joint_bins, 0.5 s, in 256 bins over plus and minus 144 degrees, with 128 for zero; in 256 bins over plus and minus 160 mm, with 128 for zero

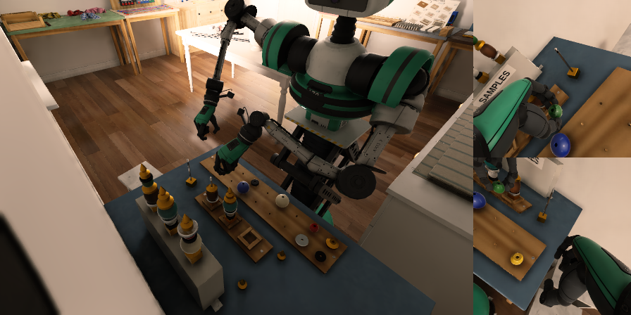R joints 31 111 -70 133 54 -10 46, 313 -331 76, -4 21 -98, 99 17 -1, 26, tips 16 18 106, 16 76 108, 7 43 74, -10 40 66, -21 39 60. L joints 46 11 -69 109 14 -90 58, 402 -107 101, 0 -2 -100, -95 30 0, 22, tips 15 -29 124, 24 -67 125, 6 -66 124, -10 -43 56, -22 -42 51. Torso joints 294. Base. Camera 797 381 702, -50 -56 -66, -75 66 1

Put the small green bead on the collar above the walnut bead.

128 128 128 128 128 128 128 70 128 128 128 128 128 128 128 128 128 128 128 128 128 128 128 136 127 135 123 132 121 130 20 128 128 128 128 129 128 128 129 128 128 128 128 128 128 128 128 128 128 128
